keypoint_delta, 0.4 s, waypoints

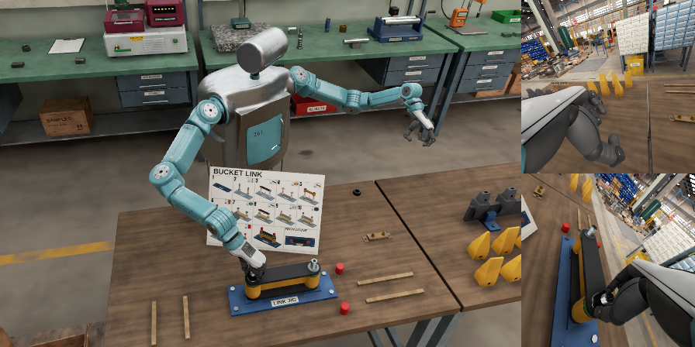R -6 986 740, 0 100 0, 88 1 -47, 14, tips 15 25 124, 15 64 125, 7 44 64. L 644 856 1287, -28 89 -36, -77 2 64, 28, tips 16 -17 107, 16 -77 107, 7 -43 74. Base. Camera 1118, 1 62 79, 100 -2 0

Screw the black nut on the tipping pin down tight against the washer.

R499500501517500497485500501t501518496i503480494m500501499 L500499500496501503503500498t500500500i500500500m500500500 B500500500
